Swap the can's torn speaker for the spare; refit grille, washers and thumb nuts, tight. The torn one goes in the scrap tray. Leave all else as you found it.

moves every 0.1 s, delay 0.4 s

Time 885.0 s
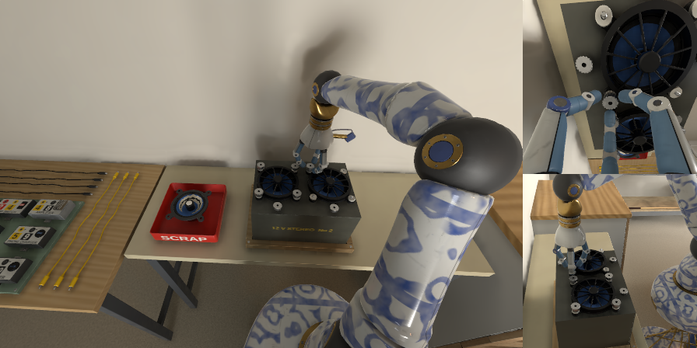C547 R542625377500600500447500415030t500477646i520512646m480512647e563547300

Rt500502500i499499500m502499500
R500501500t500504500i497498500m504498500
R500502500
R500502500500501500500t500504500i497498500m504497500
R500501500500502500500t500504500i497498500m504497500
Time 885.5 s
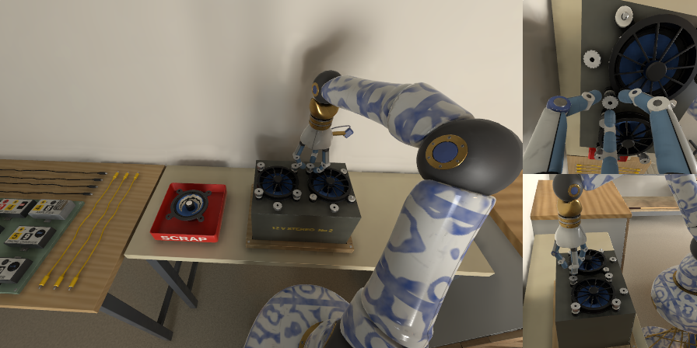C547 R542625377500600500460500409030t500477646i520512646m480512647e564547301

R500500500500503500500t500501500i499499500m502499499
R501500500500509500500t500504498i493496497m507496496
R501500499500519500500t500508496i488494494m512493493
R500500499500535500500t500510495i487493493m514492492
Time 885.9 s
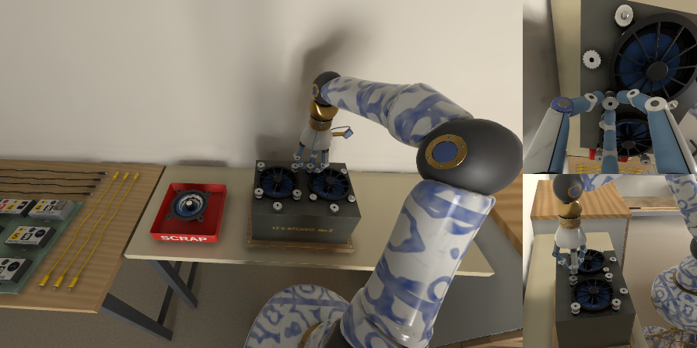C547 R542625377500600500459500409023t500481646i517510646m483510647e564548301

R500500500500549500500m513492493
R500500500500556500500
R500499500500558500500i488495494m511491494
R500499500500558500500i487495494
